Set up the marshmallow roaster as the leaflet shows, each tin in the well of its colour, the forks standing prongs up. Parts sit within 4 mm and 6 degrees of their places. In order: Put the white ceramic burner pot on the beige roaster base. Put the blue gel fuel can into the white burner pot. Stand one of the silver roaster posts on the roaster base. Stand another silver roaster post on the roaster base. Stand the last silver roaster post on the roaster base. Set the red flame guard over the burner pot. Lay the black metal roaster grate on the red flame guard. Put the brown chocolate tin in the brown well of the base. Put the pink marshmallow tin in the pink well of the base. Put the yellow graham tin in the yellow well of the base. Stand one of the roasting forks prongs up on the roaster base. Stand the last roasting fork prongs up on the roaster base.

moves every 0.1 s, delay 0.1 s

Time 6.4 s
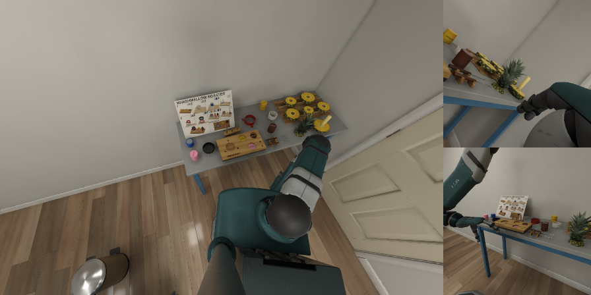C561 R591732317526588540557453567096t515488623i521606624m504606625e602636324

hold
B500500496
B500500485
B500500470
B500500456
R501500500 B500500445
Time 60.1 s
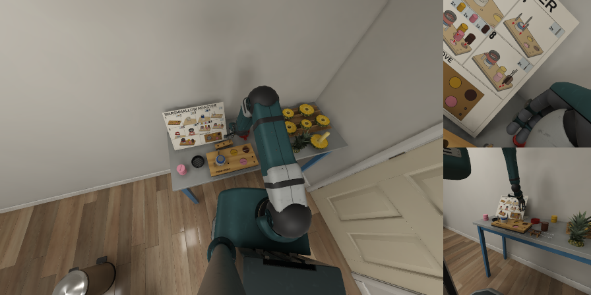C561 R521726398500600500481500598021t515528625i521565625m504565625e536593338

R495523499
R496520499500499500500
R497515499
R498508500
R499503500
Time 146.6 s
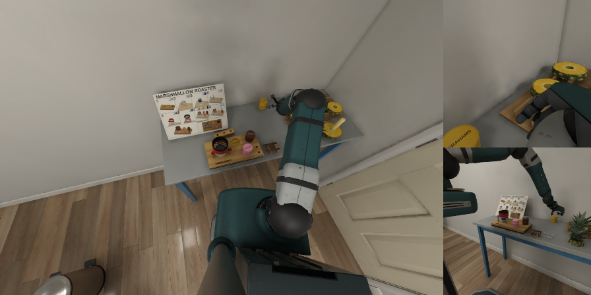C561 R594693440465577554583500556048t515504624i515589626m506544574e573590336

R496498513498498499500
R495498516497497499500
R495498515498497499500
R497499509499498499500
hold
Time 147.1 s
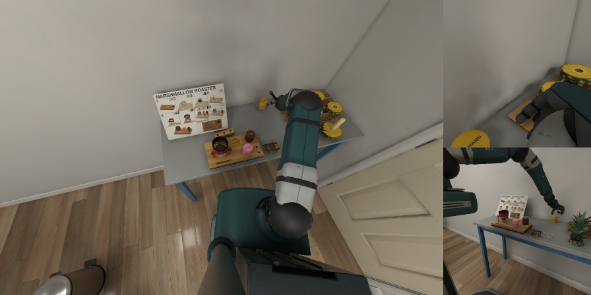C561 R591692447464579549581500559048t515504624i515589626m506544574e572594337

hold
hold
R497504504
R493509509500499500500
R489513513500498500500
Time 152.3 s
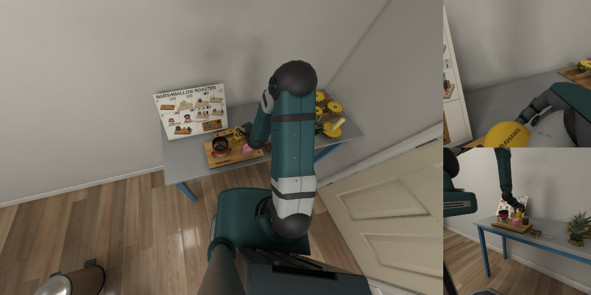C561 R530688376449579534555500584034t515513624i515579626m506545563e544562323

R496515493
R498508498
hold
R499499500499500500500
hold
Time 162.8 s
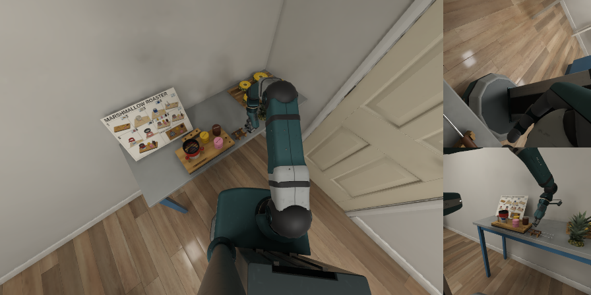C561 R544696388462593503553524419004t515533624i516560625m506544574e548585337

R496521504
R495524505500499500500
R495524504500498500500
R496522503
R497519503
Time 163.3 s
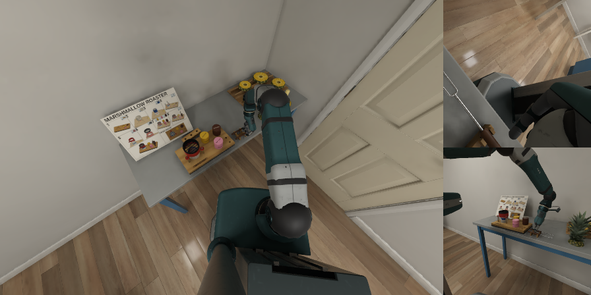C561 R542708389462592501555524420007t515531624i515562625m506543574e547596340

R497515503501499500500
R498508501
R500503500
hold
hold
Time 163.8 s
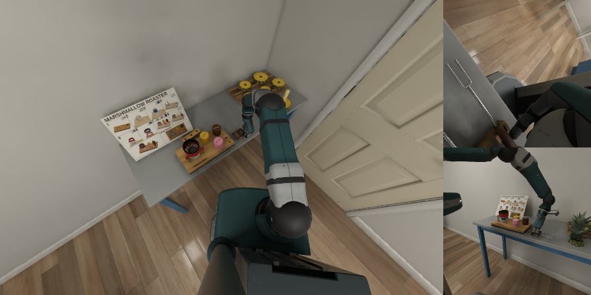C561 R541712390462592502556524421007t515531624i515562625m506543574e546599341

Rt500505500i501495500
hold
Rt500505500i501495500
Rt500502500i500498500
Rt500503499i500496499m500500499
Rt501507498i501492497m500500497
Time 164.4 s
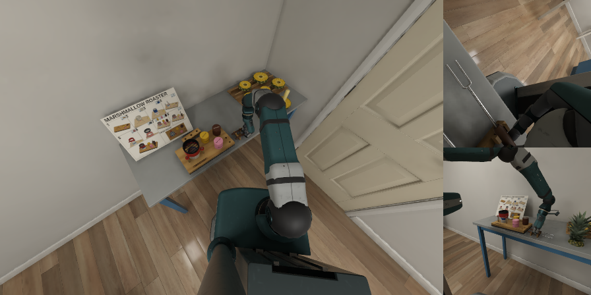C561 R541712390462592502555524420002t515534625i516559626m506543574e546599341

R500498500t501510497i502489496
R500491500m500500497
R500482500t501511497m500500497
R499475499502498501500m500500497
R497473498505496502500i501490497m500500497
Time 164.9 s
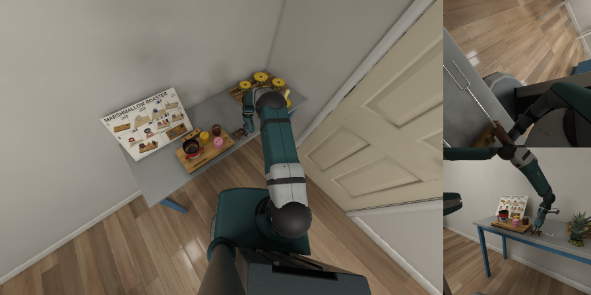C561 R541707390461592502556525421000t515535624i516557625m506544570e546593340

R495479497509494503500
R493487497513492503500m500500497
R493493496514491504500
R493495495515490503500
R492496496516490503500m500500497
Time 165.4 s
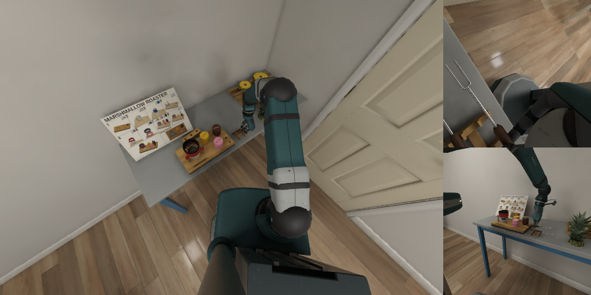C561 R538698389455588515564544436000t515536624i516557626m507544566e545576332

R492495496516490503500
R492495496515489502500
R492496496515489502500m500501498
R493496496516489501500
R493496496516490501500
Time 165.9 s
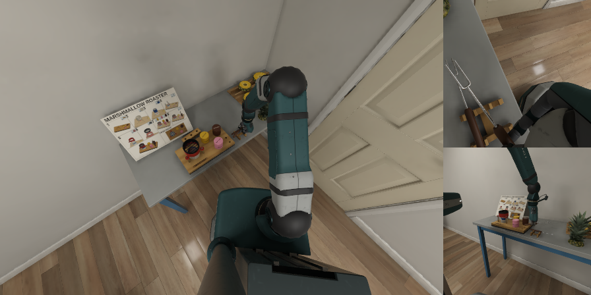C561 R533696387446579530571562466000t515536624i516557626m507544563e544565325

R492496496516490500500
R492496496516490500500
R492496497516490500500
R492496497516490499500
R492496497516490499500
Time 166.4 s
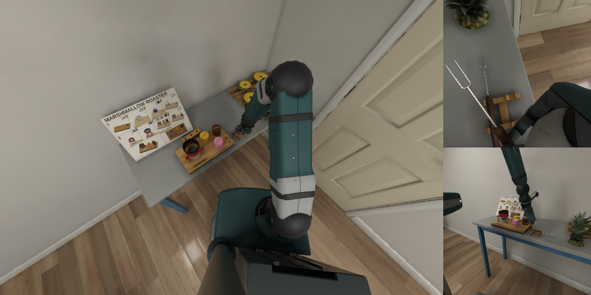C561 R528693386439568541574567500001t515536624i516557626m507545562e543560322

R492496496516490498500
R492497496516490498500
R492497497517491498500
R491497497517491497500
R491496496517491497500
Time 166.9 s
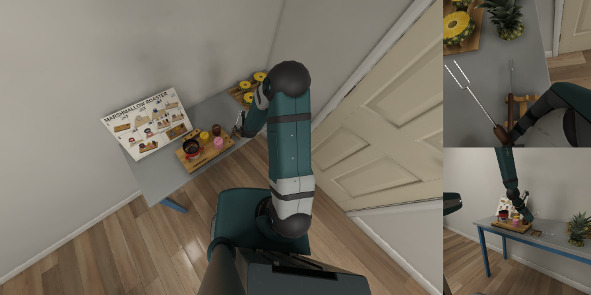C561 R524691385433557548574559533001t515536624i516557626m507545562e541562322

R491496496517491497500
R491496497517492496500
R491497497517492496500
R491497497517493496500
R491496497518493496500
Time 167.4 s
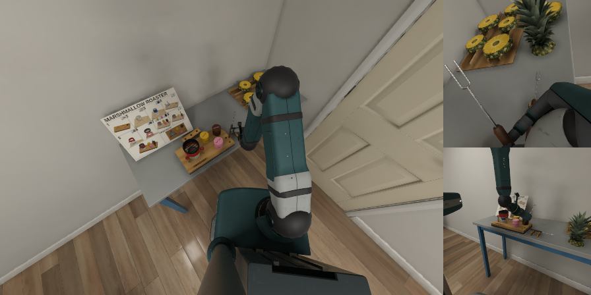C561 R519688383429546553570538560001t515536624i516557626m507545562e538569327

R491496497518493496500
R491497497517494496500
R491498497517495496500
R492500497516495496500
R494505498513496496500
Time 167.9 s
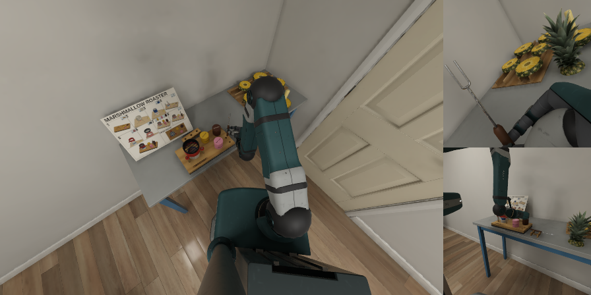C561 R515686381426535558564510576001t515536624i516557626m507545562e534581333

R496512499508498498500
R497517499504499500500
R499512500
R500504500501500500500
hold
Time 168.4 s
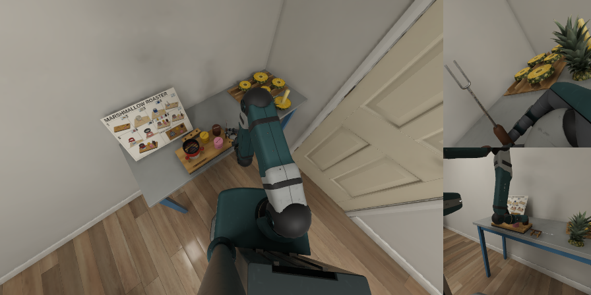C561 R513691381425530559562500578001t515536624i516557626m507545562e533591337

hold
R500504501499500500500
R500508501
R501508500
R501506500
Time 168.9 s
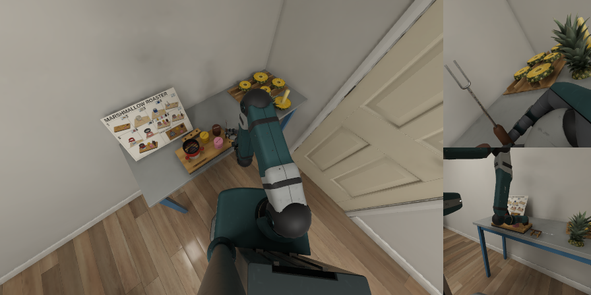C561 R513693381425531559562500578001t515536624i516557626m507545562e532593338

R500504500
hold
hold
hold
R501502500
R501504500
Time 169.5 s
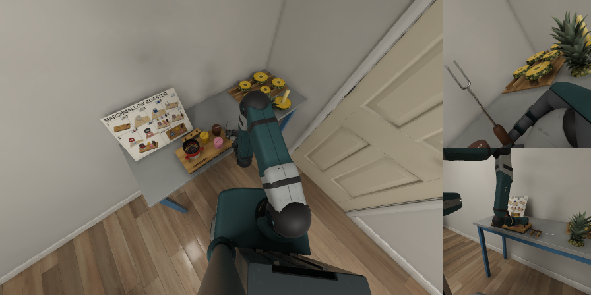C561 R513695381425531559562500578001t515536624i516557626m507545562e532594338

R500503500500500501500
hold
hold
hold
R501504500
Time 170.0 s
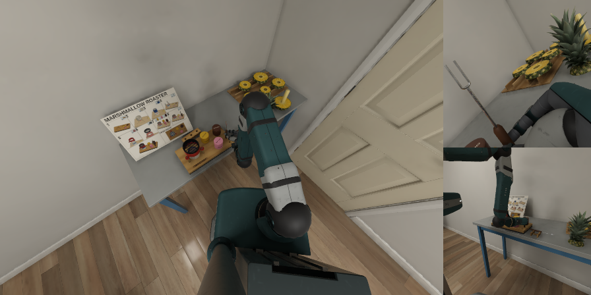C561 R513696381425530559562501578001t515536624i516557626m507545562e532595338

R501507500
R500509500
R500508500
R500505499
hold
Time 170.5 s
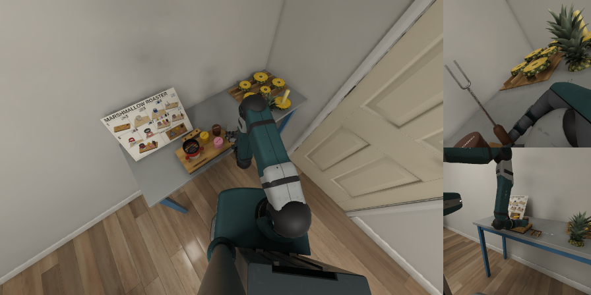C561 R513700381425530559562501578001t515536624i516557626m507545562e532599339

R501500500
hold
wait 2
Rt500505498i501495498
R500501500t501500500i500499500
Rt500498500i500502500
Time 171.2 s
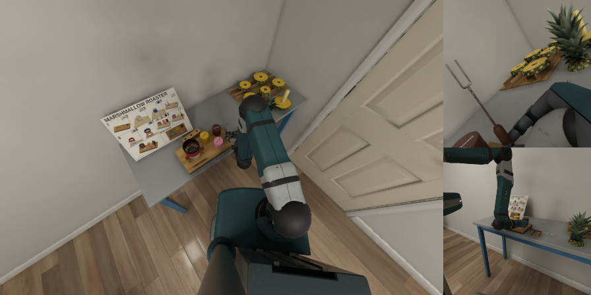C561 R513700381425530559562501578002t516535624i516558626m507545562e532599339

Rt500496500i499504500
Rt499496500i499505500
hold
R501499500m500499505
R506494495499501500500m500499504
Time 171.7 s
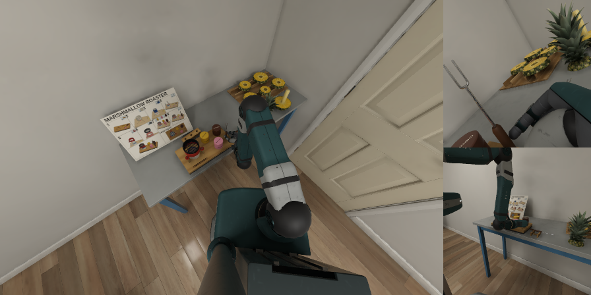C561 R513700381425530559562501578008t515530625i515563626m507544563e532599339

R513488491498503500500m500499508
R517485489495504502500m500500504
R517486491491505504500
R514490497487505505500m499500502
R509495502485505506500
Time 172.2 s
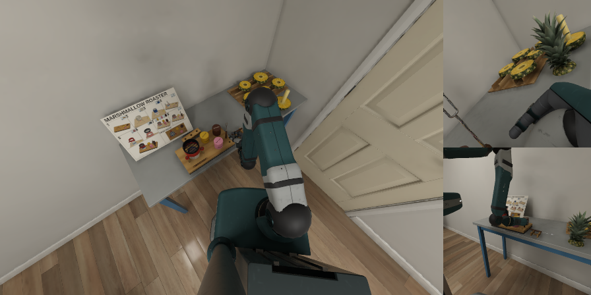C561 R521694377428535560568514572008t515530625i515564626m507544570e537587337

R507498505483506506500m500500502
R506499507482506506500m500500502
R506499507482506505500m500500502
R506499506483507505500m500500502
R506499506483507505500m500500502
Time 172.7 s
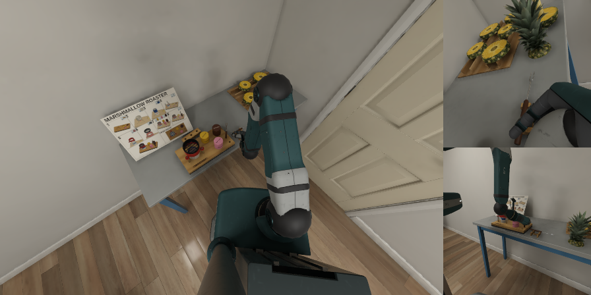C561 R524694380431545556572542555008t515530625i515564626m506543573e540572330

R506499507483507504500
R507499507483508504500
R507500507483509504500
R506499507483509504500
R506499507483509503500
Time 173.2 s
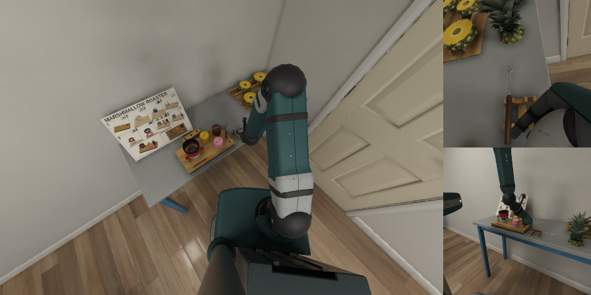C561 R527694384435556551574562527008t515530625i515564626m506543574e542563324

R506499507483509503500
R506499507483509502500
R506500507483509502500
R506500507483510501500
R506499507484510501500
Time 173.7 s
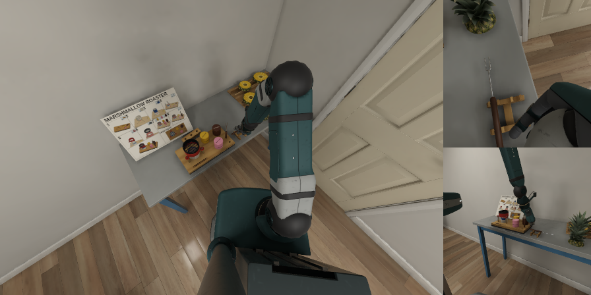C561 R530694387441568542573568493008t515530625i515564626m506543574e544561323

R506499507484510501500
R506500507484510500500
R505500507484510500500
R505500507484511499500
R505500507484511498500
